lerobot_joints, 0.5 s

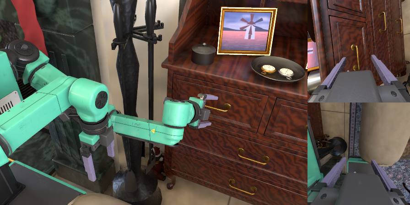R joints 97 7 -89 93 97 -91 87, 423 81 89, 0 0 -100, 0 -100 0, 80. L joints 54 2 -2 43 -56 -78 -6, 634 427 97, 27 83 -48, -1 -50 -87, 80. Torso joints 425. Camera 746 -284 648, -34 73 -60, 91 42 0
{"right_j1.pos": 97.4, "right_j2.pos": 6.5, "right_j3.pos": -89.4, "right_j4.pos": 93.2, "right_j5.pos": 97.3, "right_j6.pos": -91.0, "right_j7.pos": 86.7, "right_grip.pos": 100, "left_j1.pos": 54.3, "left_j2.pos": 1.9, "left_j3.pos": -2.3, "left_j4.pos": 42.7, "left_j5.pos": -55.6, "left_j6.pos": -77.9, "left_j7.pos": -6.4, "left_grip.pos": 100, "t1.pos": 424.5}

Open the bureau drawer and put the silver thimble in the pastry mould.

{"right_j1.pos": 97.3, "right_j2.pos": 6.5, "right_j3.pos": -89.4, "right_j4.pos": 93.2, "right_j5.pos": 97.3, "right_j6.pos": -91.0, "right_j7.pos": 86.7, "right_grip.pos": 100, "left_j1.pos": 57.5, "left_j2.pos": 6.2, "left_j3.pos": -3.5, "left_j4.pos": 32.0, "left_j5.pos": -55.0, "left_j6.pos": -70.2, "left_j7.pos": -1.3, "left_grip.pos": 38, "t1.pos": 424.5}
